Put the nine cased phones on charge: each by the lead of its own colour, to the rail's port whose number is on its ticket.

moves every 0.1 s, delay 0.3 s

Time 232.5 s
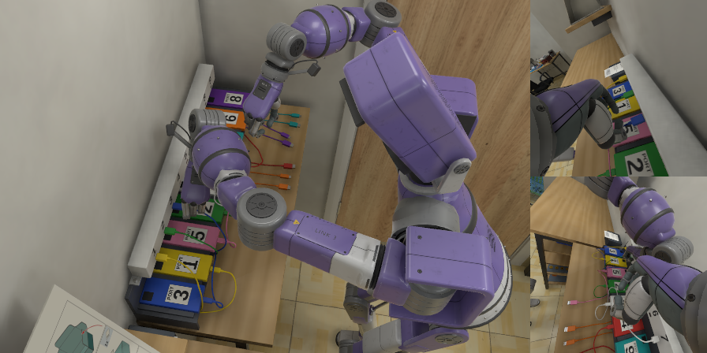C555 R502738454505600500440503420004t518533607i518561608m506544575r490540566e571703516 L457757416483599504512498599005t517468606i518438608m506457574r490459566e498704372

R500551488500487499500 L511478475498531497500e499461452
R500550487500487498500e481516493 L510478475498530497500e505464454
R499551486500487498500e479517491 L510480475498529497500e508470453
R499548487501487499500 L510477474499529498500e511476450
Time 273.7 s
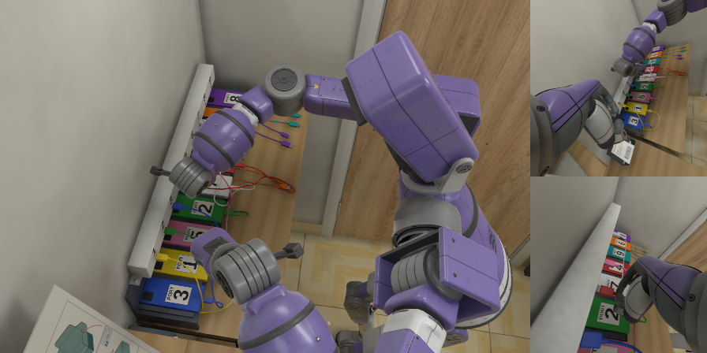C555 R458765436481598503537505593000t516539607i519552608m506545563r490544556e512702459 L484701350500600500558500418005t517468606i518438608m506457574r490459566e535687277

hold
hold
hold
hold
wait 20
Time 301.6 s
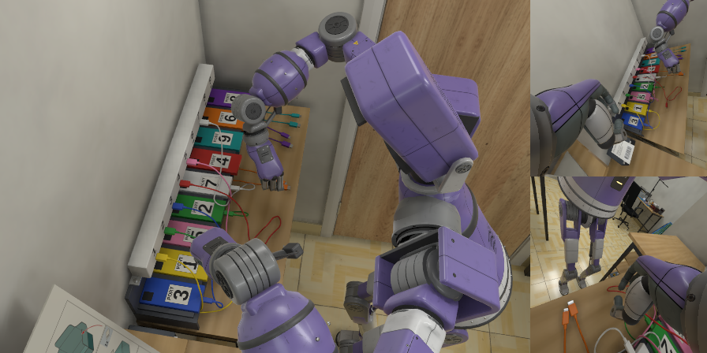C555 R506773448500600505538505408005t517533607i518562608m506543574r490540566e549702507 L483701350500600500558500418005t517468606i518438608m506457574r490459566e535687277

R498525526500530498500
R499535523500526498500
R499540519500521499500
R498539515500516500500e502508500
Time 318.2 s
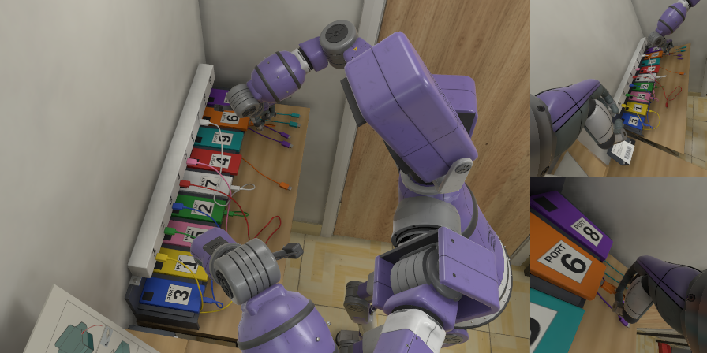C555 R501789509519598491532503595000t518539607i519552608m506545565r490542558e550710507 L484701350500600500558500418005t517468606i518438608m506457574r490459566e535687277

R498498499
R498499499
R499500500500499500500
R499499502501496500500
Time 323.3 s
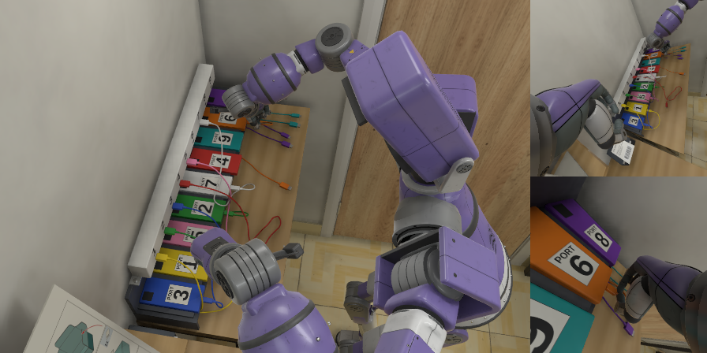C555 R497790511521597493525501597000t514540607i520552609m507545565r490542558e547711505 L484701350500600500558500418005t517468606i518438608m506457574r490459566e535687277

R496499501t504508494i501493494m500499502r500499502
R494499501t504499498i500503498m500500506r500499505
Rt504494499i499509499r500498507
R495499500t504493500i499509499m500500505r500499506
Rt504493501i499508500m500499505
Ri499503500m500500502
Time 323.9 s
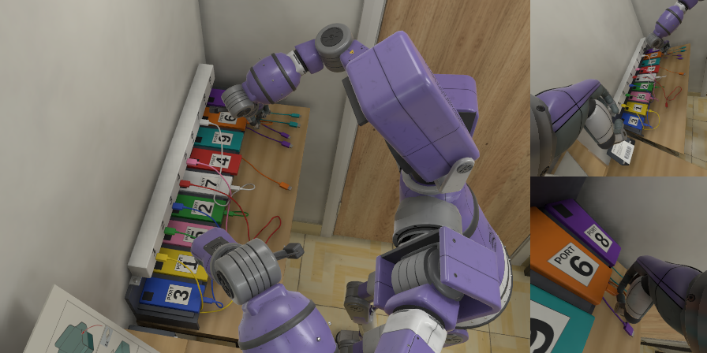C555 R497790511522597493525501597000t514539607i519553608m507544567r490541560e547711505 L484701350500600500558500418005t517468606i518438608m506457574r490459566e535687277

Rt505498500i499500500m500500502
Ri500499500
R499500500i500499500
R499499500t505500500
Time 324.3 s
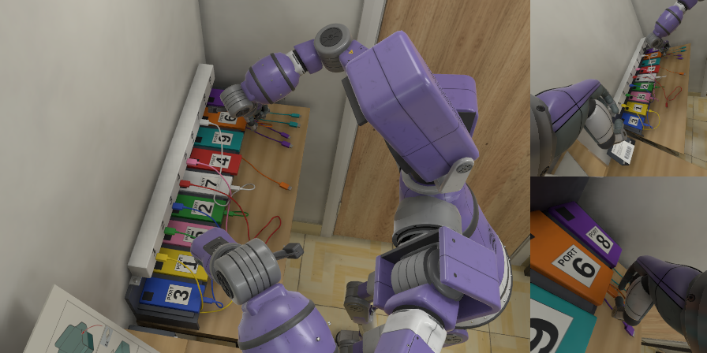C555 R496790511521597493525501597007t516532606i518562608m507544573r490540566e546711505 L484701350500600500558500418005t517468606i518438608m506457574r490459566e535687277

R499497500
R500493500500499500500t504501500
R500488500500496500500
R501483500499491501500t503502499
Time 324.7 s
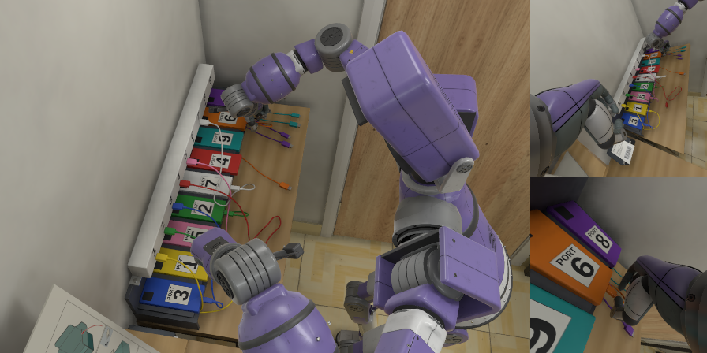C555 R497789511522597493525501597007t517531606i518562608m507544574r490540566e547711505 L484701350500600500558500418005t517468606i518438608m506457574r490459566e535687277

R503479501499483502500t499502500
R505476501498475502500t497501500
R506474500497468502500
R507473500497463503500
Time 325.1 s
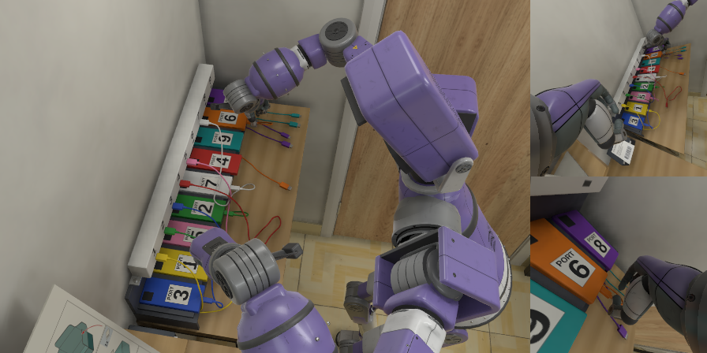C555 R497784511521598495515502599006t521532606i518562608m507544574r490540566e549708507 L483701350500600500558500418005t517468606i518438608m506457574r490459566e535687277

R506477501497461502500e546489515
R505481501496460501500
R503487501495460501500
R502493502495460501500
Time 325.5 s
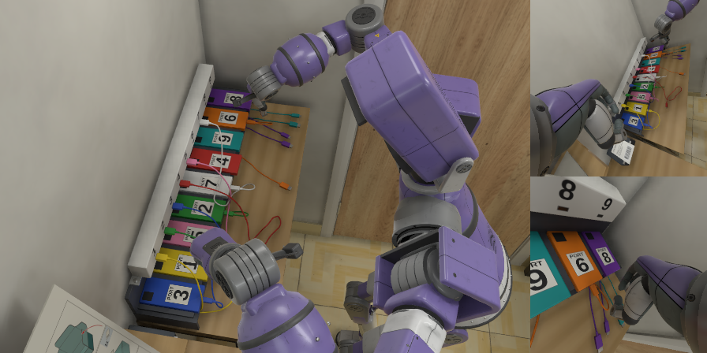C555 R499772511518598501465505594005t518533606i518562608m507544574r490540566e565703514 L483701350500600500558500418005t517468606i518438608m506457574r490459566e535687277

R503497502495459500500
R505499502496460499500
R509501501496459499500
R511504500496460498500
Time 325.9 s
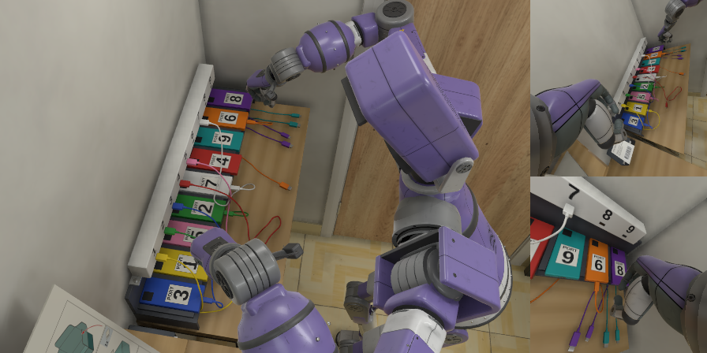C555 R501767512515599505414510550005t518533606i518562608m507544574r490540566e587702518 L484701350500600500558500418005t517468606i518438608m506457574r490459566e535687277

R512510501496459498500
R512517501496460497500
R510525501497459497500
R508532500498459496500
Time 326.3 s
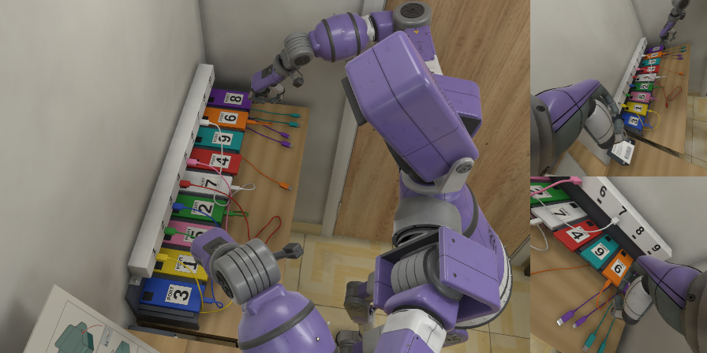C555 R504769512513599508401514499005t518533606i518562608m507544574r490540566e594703517 L484701350500600500558500418005t517468606i518438608m506457574r490459566e535687277

R507535500499460496500
R506535500499464497500e471502499
R505533500499472498500
R503527500500481499500
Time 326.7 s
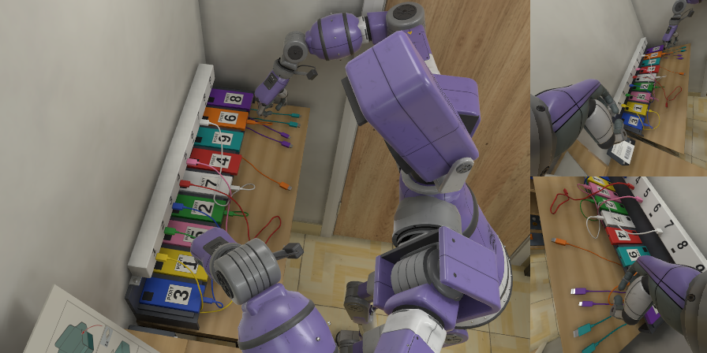C555 R509780513513598512419517443005t518533606i518562608m507544574r490540566e591704518 L484701350500600500558500418005t517468606i518438608m506457574r490459566e535687277

R503522500500489499500
R501513500
R500507500501499500500
R500504500
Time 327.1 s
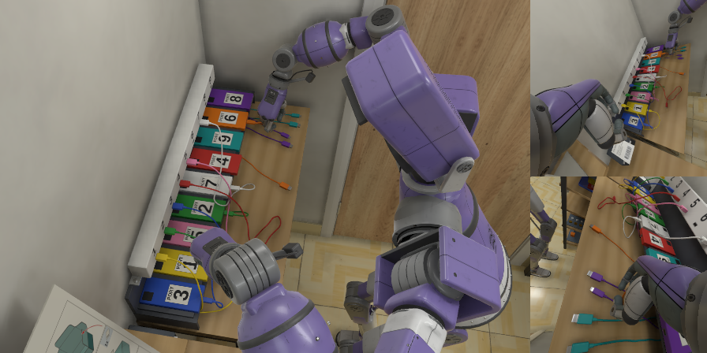C555 R510793513510598515446518418005t518533606i518562608m507544574r490540566e580706517 L483701350500600500558500418005t517468606i518438608m506457574r490459566e535687277

hold
R501501500500500499500
hold
R500500500
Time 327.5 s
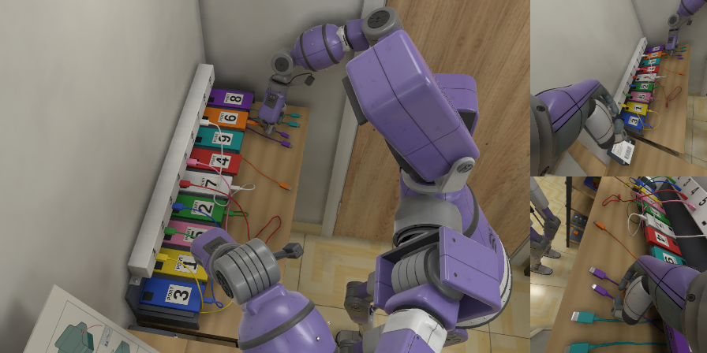C555 R510796513510598516447519417005t518533606i518562608m507544574r490540566e578707517 L483701350500600500558500418005t517468606i518438608m506457574r490459566e535687277

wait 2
R501502500499500501500
R502504499497500502500r500500501
R505508499494500504500
R506512499493500505500
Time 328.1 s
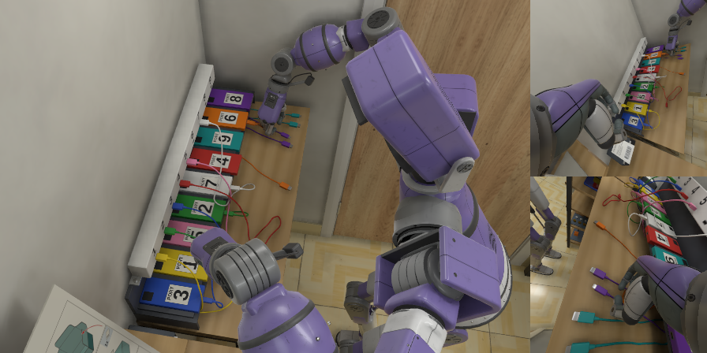C555 R510796513510598516448519417005t518533606i518562608m507544574r490540566e577707517 L484701350500600500558500418005t517468606i518438608m506457574r490459566e535687277

R505513500495500504500
R502512501497500502500
R501510502
R501506502
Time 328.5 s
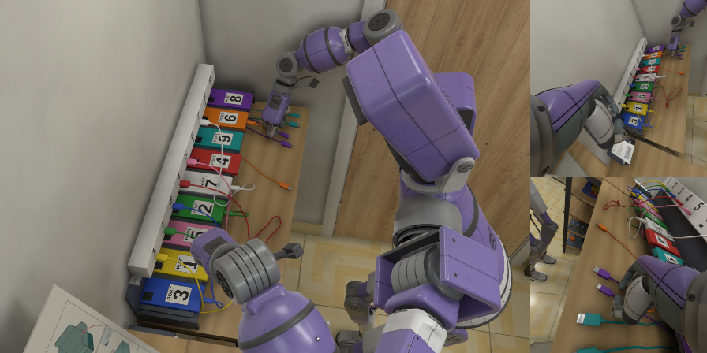C555 R512800512505600508447509416005t518533606i518562608m507544574r490540567e579709517 L484701349500600500558500418005t517468606i518438608m506457574r490459566e535687277

R500503502r500500499
hold
hold
Rt500502500i500497500
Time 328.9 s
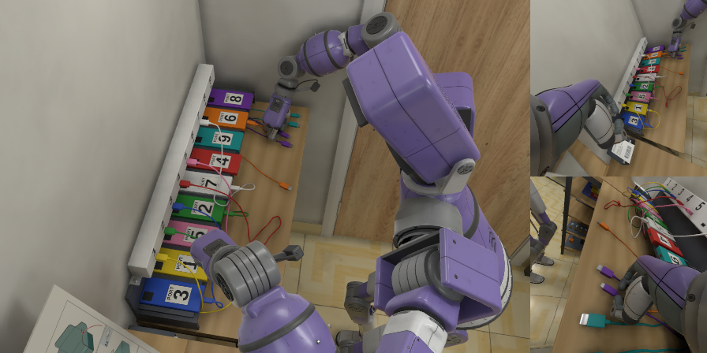C555 R512803511503600506447507416005t518533606i518561608m507544574r490540566e578711516 L484701349500600500558500418005t517468606i518438608m506457574r490459566e535687276

Rt500504500i501495500
Rt500504500
Rt500503500i501495500
Rt500502500i501495500
Ri500495500
Rt500502500i500495500
